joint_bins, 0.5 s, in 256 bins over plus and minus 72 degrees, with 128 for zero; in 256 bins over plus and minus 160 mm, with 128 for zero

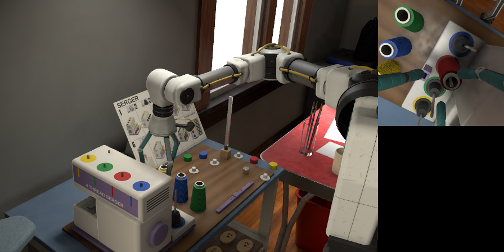R joints 85 46 -91 111 84 -86 -11, 555 -178 967, 0 0 -100, 24 97 0, 58, tips 0 -36 199, 31 18 199, -30 18 199. Torso joints 429. Base. Camera 67 786 1668, 35 -83 -44, -91 -41 4

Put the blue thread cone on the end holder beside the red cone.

122 144 124 127 123 137 111 91 128 127 129 128 128 128 128 128 128 130 128 128 128
